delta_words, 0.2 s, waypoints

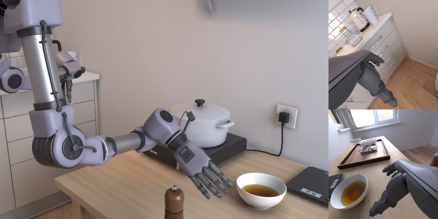R 158 459 858, 64 73 24, 30 6 -95, 96, tips 15 -12 123, 26 106 124, 5 106 126, -16 106 122, -40 102 103. L -466 426 1568, 0 100 0, 40 0 -91, 96, tips 15 12 123, 26 -105 124, 5 -106 125, -16 -106 122, -40 -102 103. Base. Camera 583, 0 29 96, 100 -1 0

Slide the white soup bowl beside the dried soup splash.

R left 17 up 37 near 5 tipaway 0t500500500i500499501m500500500r500500500l500500501 L right 0 tipaway 0 B500500500
